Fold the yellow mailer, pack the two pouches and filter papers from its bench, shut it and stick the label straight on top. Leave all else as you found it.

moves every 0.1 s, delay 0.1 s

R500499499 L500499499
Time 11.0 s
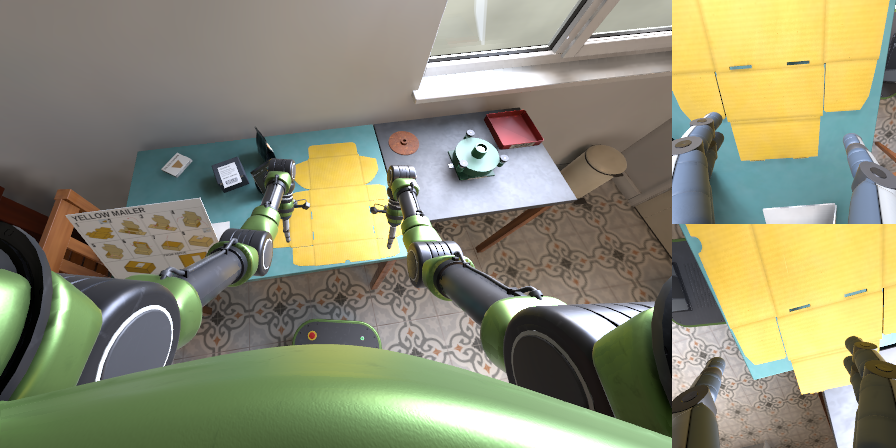C565 R549727354500600500506500600126t500425646i512574647m488574647e552640290 L454728360500600500494500400126t500575645i512426647m488426647e448640297

Rt500498499i500503499m500503499
Rt500490495i500510495m500510495
Rt500480488i500520488m500520488
Rt500476483i500525484m500525484
Rt500480485i500521485m500521485
Ri500512491m500512491
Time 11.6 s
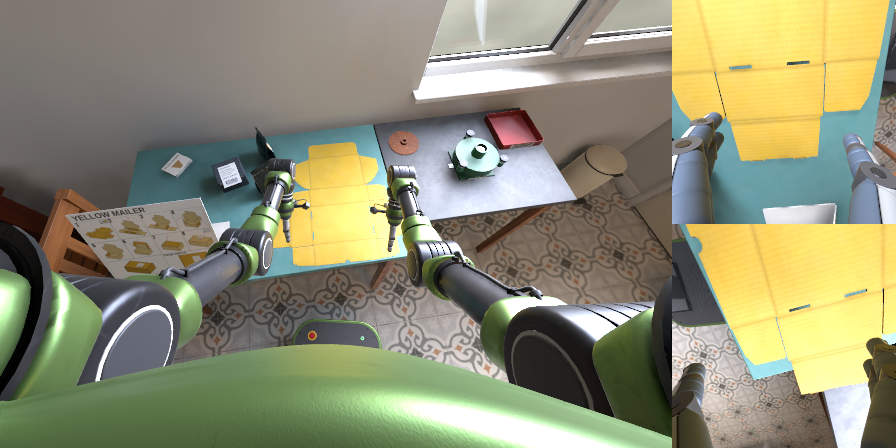C565 R549727354500600500506500600126t500402631i512597633m488597633e552640290 L454728360500600500494500400126t500575645i512426647m488426647e448640298

hold
hold
R499498499501501500500 L500498499502501499500t500499500i500501500m500501500
R496494502506508498500 L503489502509505492500t500491500i500509500m500509500
R492488505512515496500 L506480506518511485500t500488500i500512500m500512500
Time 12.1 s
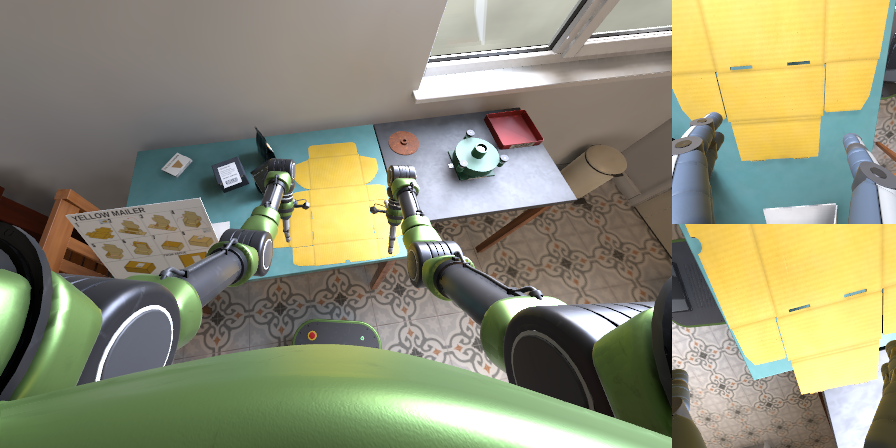C565 R548727354501600503510497599126t500397627i512602629m488602629e552641289 L455726361504600504492505400122t500570646i512431647m488431647e447641295

R489482508518522495500 L509470508524516479500t500489500i500511500m500511500
R486477510521528496500 L511463511524521476500t500489500i500511500m500511500
R484475512523534497500 L512458515520525475500t500489500i500511500m500511500
R483474514522537500500 L513456519517528474500t500489500i500511500m500511500
R483474516521539503500 L514456521515530475500t500489500i500511500m500511500
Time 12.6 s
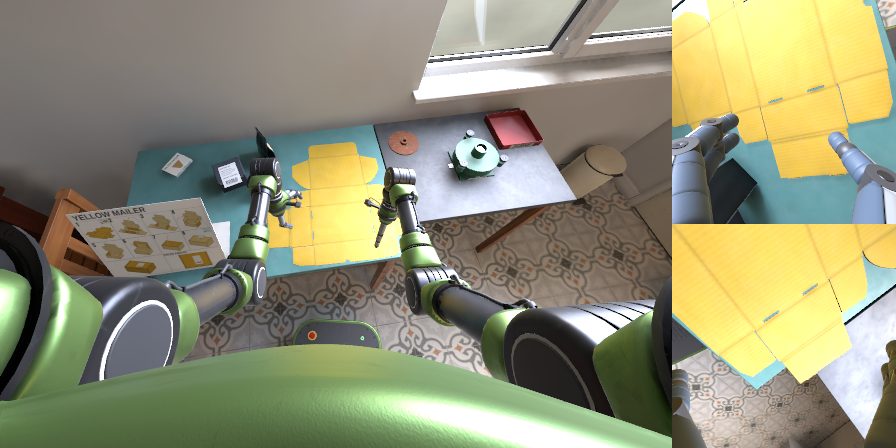C565 R543719360512596526544471585126t500397627i512602629m488602629e551648275 L460713367538589524472536411091t500555646i512447647m488447647e444647283

R484474516519540506500 L514456521516530476500t500499500i500501500m500501500
R484473516518541510500 L515456520518531478500t500489500i500508500m500508500
R484473515516541513500 L515455519522531479500t500496500i500504500m500504500
R484473515515541516500 L516455518526531481500
R484473515513540519500 L516455518529531483500t500493499i500506499m500506499
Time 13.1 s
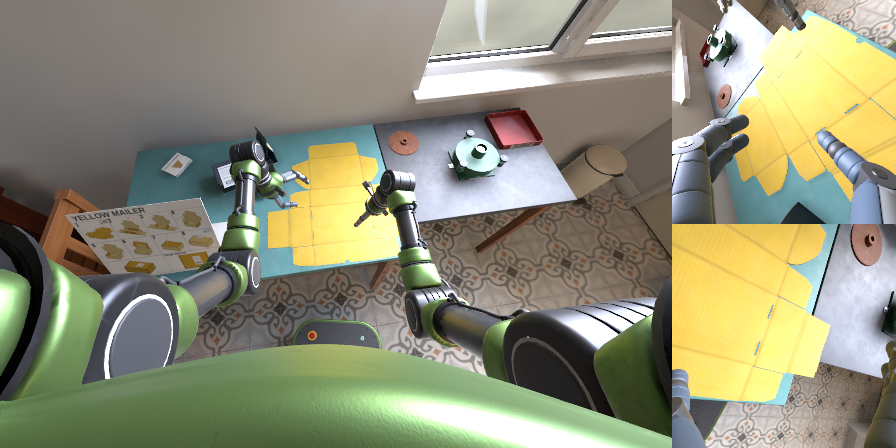C565 R537708367520590540585464538126t500397627i512602629m488602629e551651265 L467694375573565520455568442074t500545646i512455647m488455647e440645287

R484473516511539523500 L516456519531530485500t500500499i500501500m500501500
R485473517509537526500 L516455521532530487500
R487475515507533526500 L516456520532530490500t500503500
R491483510504522519500 L516455520533530492500
L515459518531527494500
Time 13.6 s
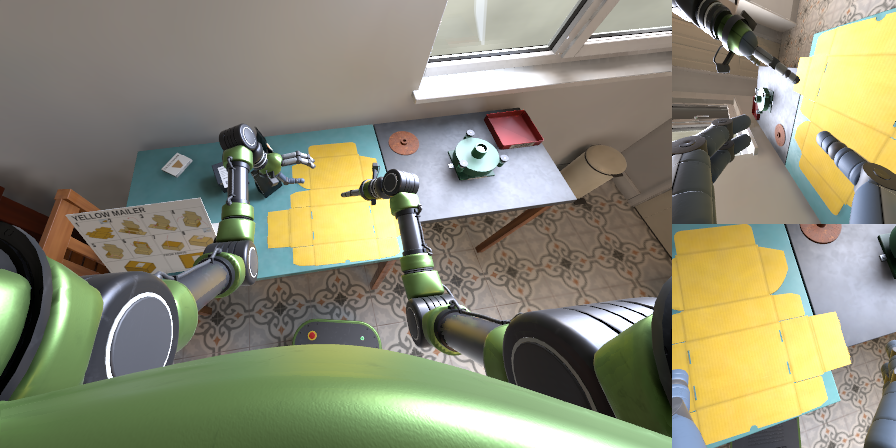C565 R530698374511590542599495487126t500397627i512602629m488602629e551652262 L475674384590543507457590503072t500545645i512456647m488456647e439642293

L511471512522518496500
L506485505512509498500
hold
hold
hold
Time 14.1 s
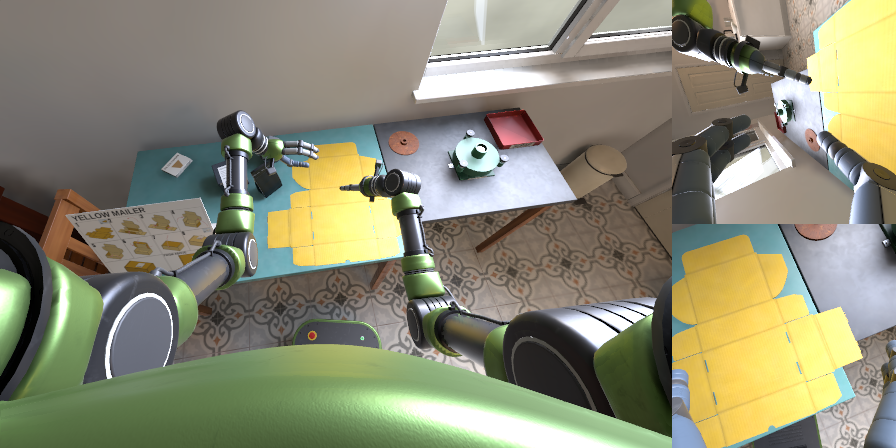C565 R530697374510590543599496485126t500397627i512602629m488602629e551652261 L477669387592540502461590522072t500545645i512456647m488456647e439641296

hold
hold
hold
R501499498 L501499498
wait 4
B497497506
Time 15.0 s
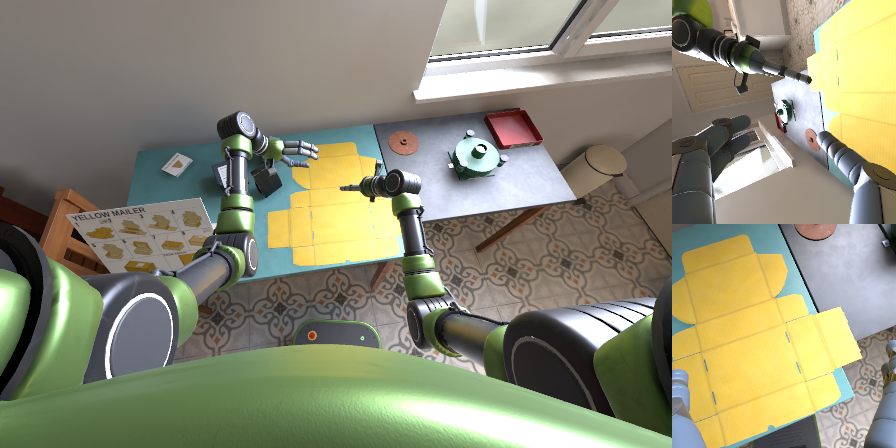C565 R530697374510590543599496485126t500397627i512602629m488602629e551652261 L477669386592540502461590521072t500545645i512456647m488456647e440641296

B490490521
B482481539
B475473554
B471468563
B470466566
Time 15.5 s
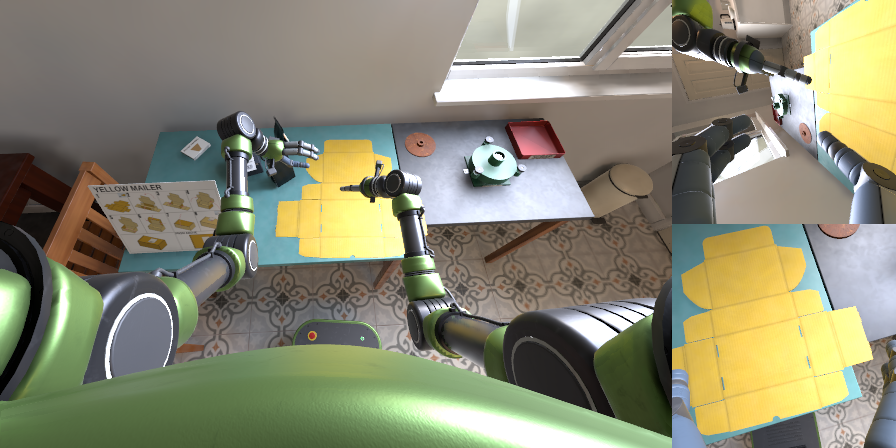C565 R531697373510590543599496485126t500397627i512602629m488602629e553652260 L477669385592539502461590521072t500545645i512456647m488456647e441641294

B472468562
B476473552
B483481538
B492491520
hold
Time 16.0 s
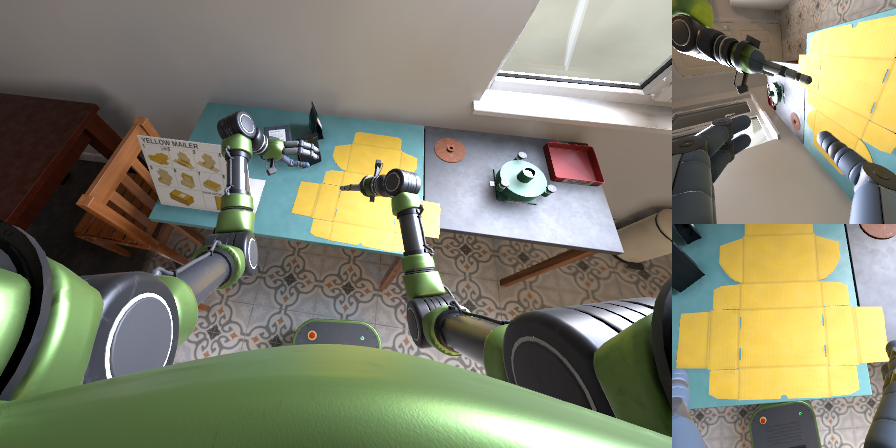C565 R530697375509590543599497485126t500397627i512602629m488602629e550652263 L476668388592540502461589522072t500545645i512456647m488456647e438641298

hold
L497500499
hold
hold
hold
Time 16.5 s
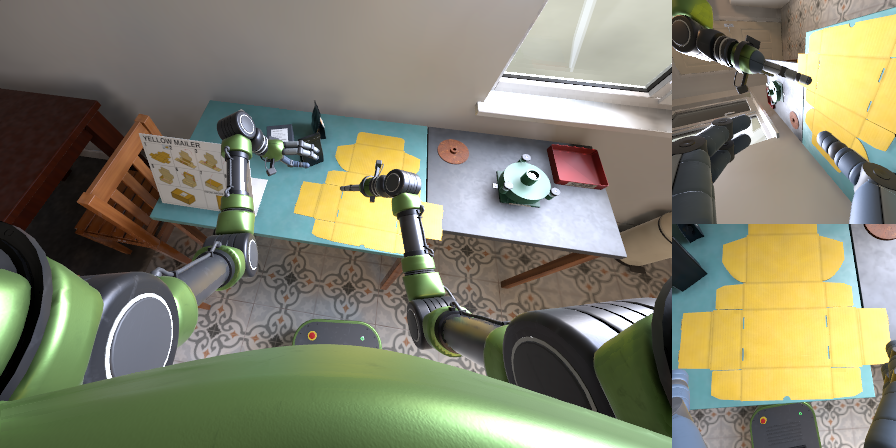C565 R530697373510590543599496485126t500397627i512602629m488602629e552652261 L477669386592539502461590521072t500545645i512456647m488456647e440641295

hold
hold
hold
hold
hold
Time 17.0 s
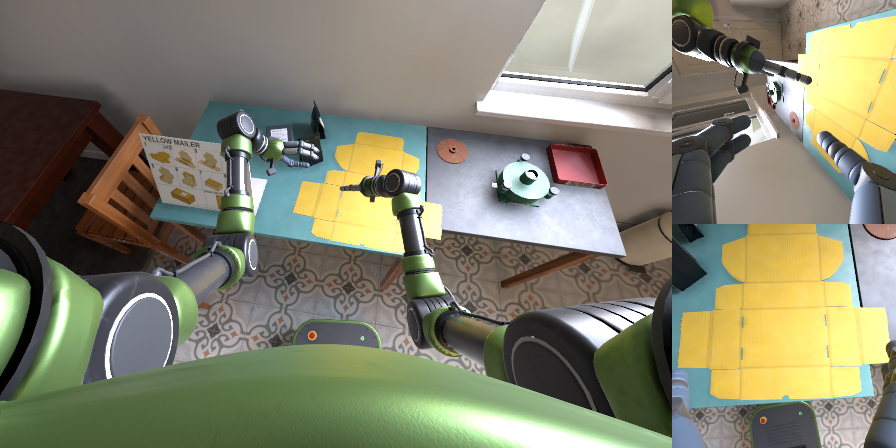C565 R530697374510590542599496485126t500397627i512602629m488602629e552652261 L477669386592540502461590521072t500545645i512456647m488456647e440641295

hold
hold
R501501499 L501501499
R500506499e500506502 L500506499e500506502
R500513500e500514502 L500513499e500513502
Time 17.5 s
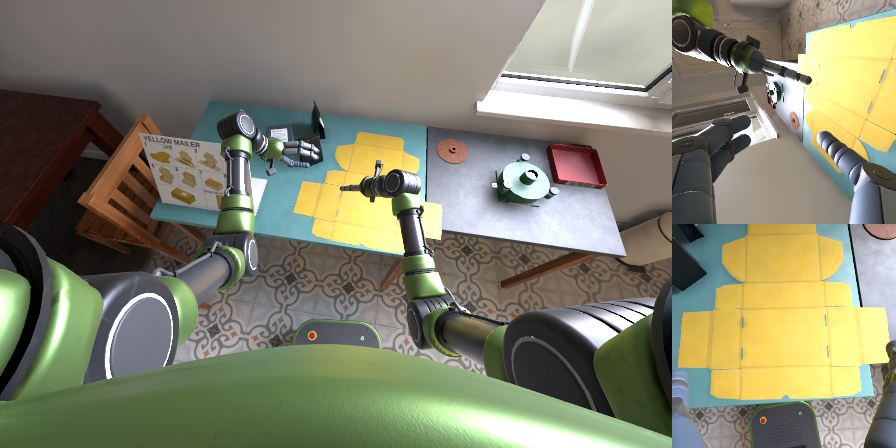C565 R530697374510590543599496485126t500397627i512602629m488602629e551652261 L477669386592540502461590522072t500545645i512456647m488456647e439641296

R500521499e500522502 L500521499e500521502
R500527499e500526502 L500527499e500525501
R500532499e500527501 L500532499e500527501
R500531499e500527501 L501531499e500527501
R500529499e500527502 L501529499e500527501
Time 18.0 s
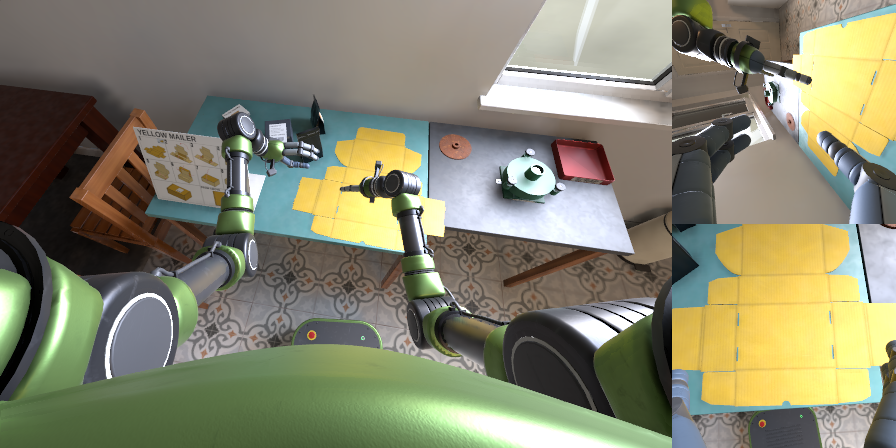C565 R530699374510590543599496485126t500397627i512602629m488602629e551651261 L477670386592539502461590521072t500545645i512456647m488456647e439640295

R501527499e500527502 L501527499e500527502
R501527499e500527502 L500527499e500527502
R501527499e500527502 L500527499e500527501
R500528499e500527502 L500527499e500527501
R500528499e500527502 L500527499e500527501
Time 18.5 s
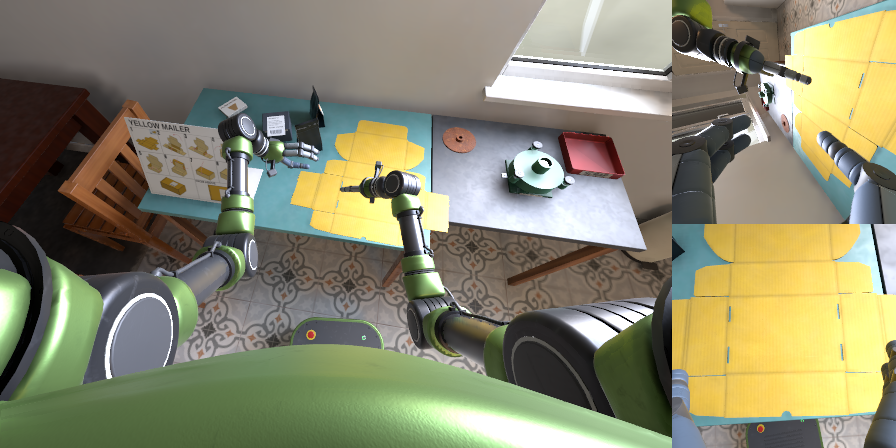C565 R530699374510590542599496485126t500397627i512602629m488602629e551651261 L477670386592539502461590521072t500545645i512456647m488456647e439640295

R500527499e500527502 L500526498e500527501
R500526499e500527502 L500526499e500527501
R500526499e500527502 L500526499e500527502
R500526499e500528502 L500527499e500527502
R500527499e500528502 L500527499e500527502
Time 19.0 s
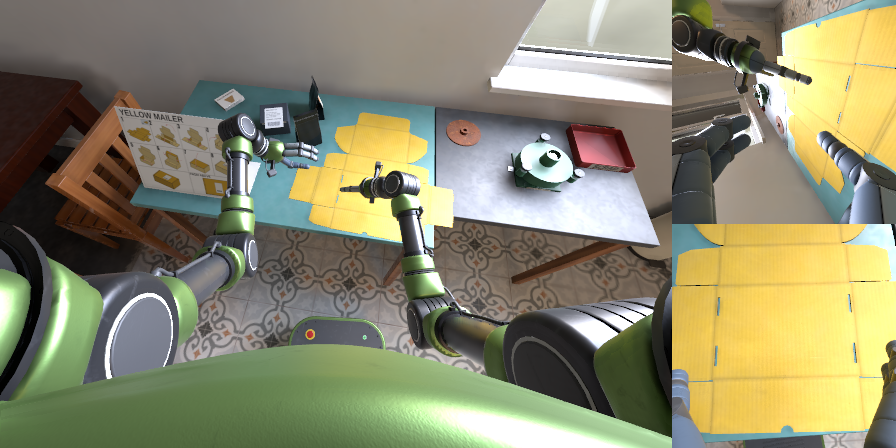C565 R530699374510590543599496485126t500397627i512602629m488602629e551652261 L477670386592540502461590521072t500545645i512456647m488456647e439641295

R500526499e500528502 L501525499e500527502
R501522499e500528502 L501521499e500527502
R501515499e500523502 L501515499e500522502
R501508499
hold
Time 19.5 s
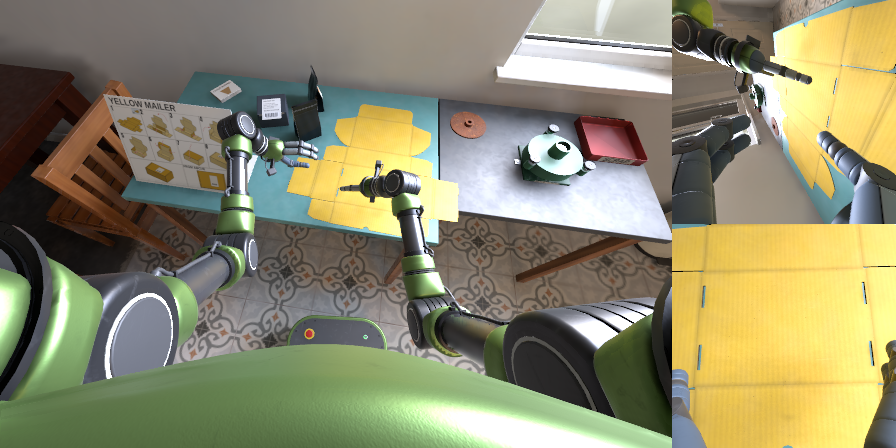C565 R530697374510590543599496485126t500397627i512602629m488602629e551652261 L477668386592540502461590521072t500545645i512456647m488456647e439641296

hold
hold
R500517498500501500500
R501532497
R501538497 L500500499
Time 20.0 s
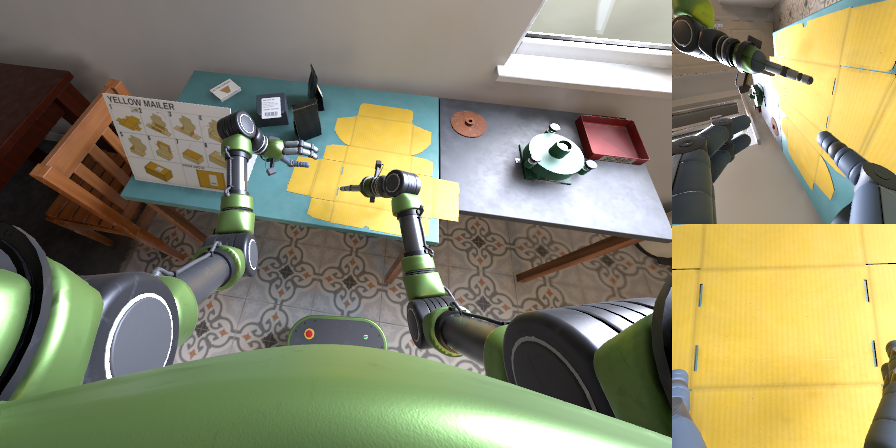C565 R530701374510590542599496485126t500397627i512602629m488602629e551652261 L477668387592540502461590521072t500545645i512456647m488456647e440641296

R501532497501501500500
R501519498
hold
R500503499
hold
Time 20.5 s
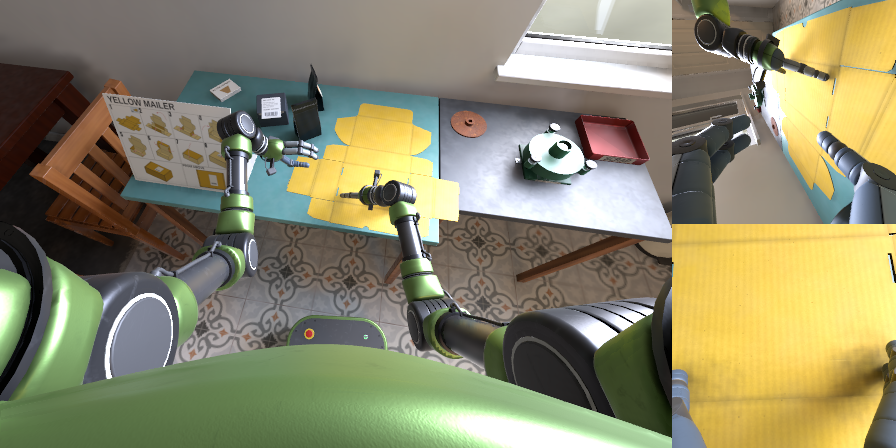C565 R531709373510590543599497484126t500397626i512602629m488602629e552652261 L477668387592540502461590522072t500545645i512456647m488456647e439641296

hold
R500504499
R501506499
hold
R501506498t500501501
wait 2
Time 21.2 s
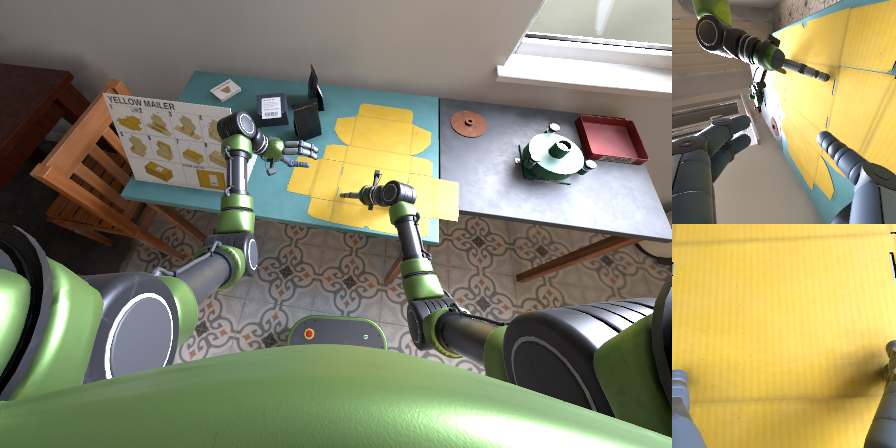C565 R531709374510590543599497484126t500396626i512602629m488603628e552652261 L477669387592540502461590522072t500545645i512456647m488456647e440641296

R499505488
R497504477499499499500
R495504468
R495504464m500498501
R495505463499498499500t500502502
R496505462t500503502m500498501
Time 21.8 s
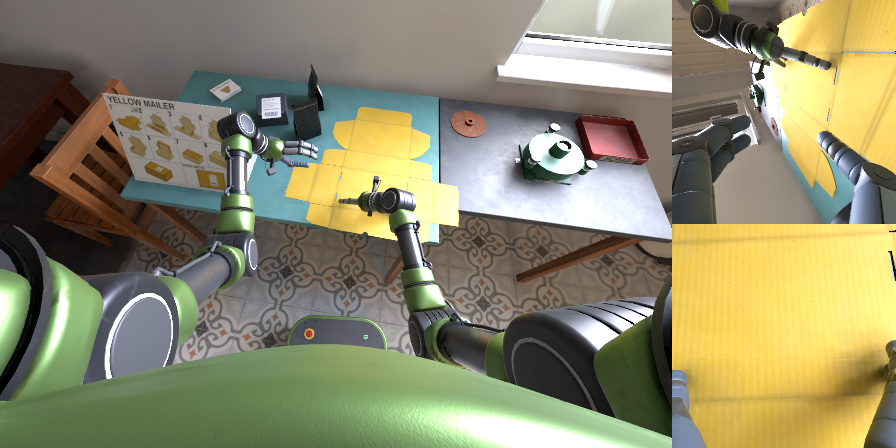C565 R529709365510590543599497484126t500396626i512602629m488602628e552653251 L477668387592539502461590521072t500545645i512456647m488456647e439641296

R496505463500498500500
R496505463t500504503
R496505463499498500500
R496505463499498499500t500501501
R495505462m500499500
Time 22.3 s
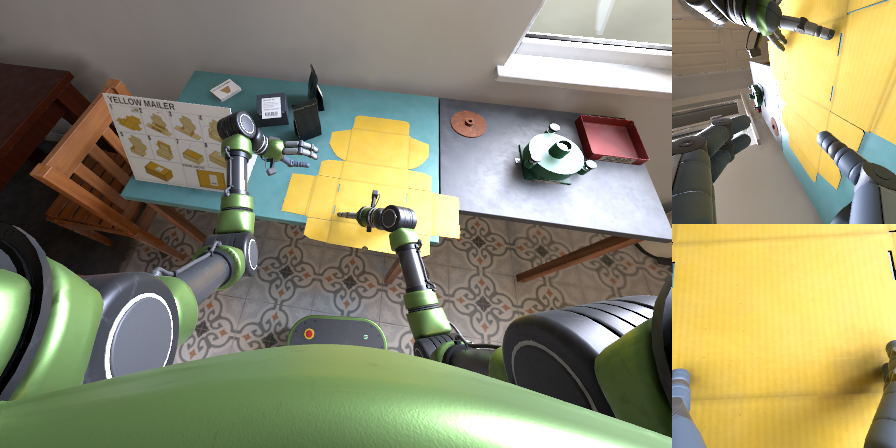C565 R527709352508590544599497487126t500398628i512602629m488602629e554654239 L477669387592539502461590521072t500545645i512456647m488456647e440641296

R495506462m500500501
R495507462m500501500
R496508465
R498508473m500498501
hold
